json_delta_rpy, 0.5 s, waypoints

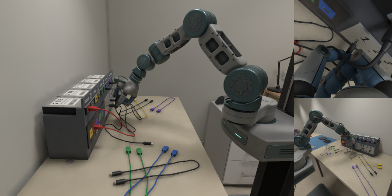R 646 -203 93, 54 -6 -84, -12 -99 0, 0, tips 0 -3 153, -23 0 95, 0 11 154, 16 0 125. Base. Camera 574 665 434, -9 -94 -33, -100 8 3

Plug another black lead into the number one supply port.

{"arm": {"position": {"x": 6.9, "y": -5.7, "z": -7.1}, "rotation": {"roll": -0.1, "pitch": 0.4, "yaw": -0.1}, "thumb": {"thumb_x": 0.0, "thumb_y": 10.3, "thumb_z": -6.5}, "index": {"index_x": -0.9, "index_y": 0.0, "index_z": 2.8}, "middle": {"middle_x": 0.0, "middle_y": -14.7, "middle_z": -8.6}, "ring": {"ring_x": 3.7, "ring_y": 0.0, "ring_z": -4.7}}, "base": {"forward": 0.2, "left": 0.0, "turn_left": 0.0}}
